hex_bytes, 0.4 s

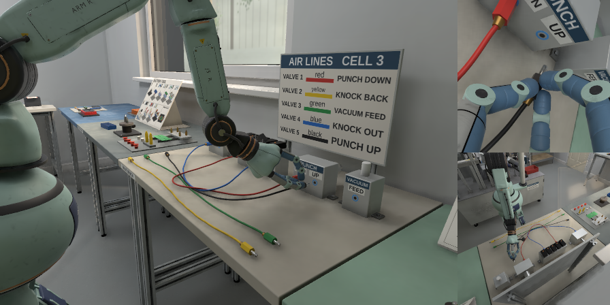R 176 290 741, 80 59 15, 48 -46 -75, 7, tips 0 -3 143, 13 7 146, -7 15 149. Base. Camera 349, 0 28 96, 100 0 0

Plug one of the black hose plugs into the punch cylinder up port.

85F7A789B91A8E26CDFFF800800800800800800800800800800800800
